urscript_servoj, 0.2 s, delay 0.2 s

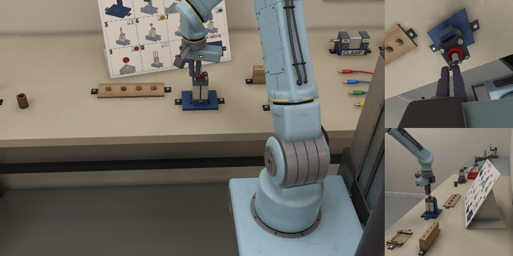R joints 80 31 20 109 -28 50 40, 257 -435 125, 0 0 -100, -96 26 0, 7. Torso joints 535. Camera 323 706 901, -4 -75 -66, -100 5 1
servoj([1.3997, 0.5334, 0.3441, 1.8946, -0.4869, 0.8813, 0.6924])
rq_move(230)
set_torso([0.535])

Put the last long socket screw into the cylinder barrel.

servoj([1.3925, 0.5486, 0.3350, 1.9036, -0.4860, 0.8519, 0.7076])
rq_move(255)
